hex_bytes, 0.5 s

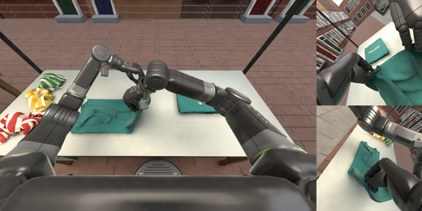R -105 412 274, 2 100 0, -98 2 20, 0, tips 13 41 125, 22 52 126, 3 53 126, -13 47 122, -28 49 110. L -104 413 455, 24 97 4, -96 24 -13, 0, tips 15 -38 125, 22 -52 126, 4 -51 125, -13 -47 122, -28 -49 110. Base. Head 0 54. Camera 1434, 0 81 58, 100 0 0

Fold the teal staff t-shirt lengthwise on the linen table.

7935AE9E281180179AFFF800800800800800800800800800800800800800800800856617A5576280F840FFF800800800800800800800800800800800800800800800800800800800800
